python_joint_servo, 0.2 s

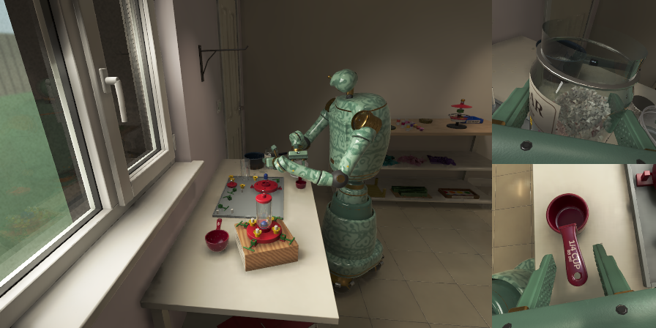R joints 43 10 -56 110 79 -102 -163, 385 91 868, 4 57 -82, 100 -7 0, 44. L joints 37 20 -20 88 118 -79 138, 547 60 943, 17 -96 -21, -98 -17 0, 78. Torso joints 294. Base. Camera 754 1588 1525, -4 -93 -37, -100 5 -4
right.servo_j([0.759, 0.166, -0.980, 1.923, 1.386, -1.775, -2.851])
right.gripper.move(0.044)
left.servo_j([0.649, 0.353, -0.356, 1.537, 2.064, -1.383, 2.411])
left.gripper.move(0.078)
torso.move(0.294)
base.move(0.000, 0.000, 0.000)

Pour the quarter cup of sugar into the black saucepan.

right.servo_j([0.833, 0.180, -0.979, 1.991, 1.469, -1.849, -2.678])
left.servo_j([0.649, 0.354, -0.356, 1.538, 2.064, -1.382, 2.413])
left.gripper.move(0.068)
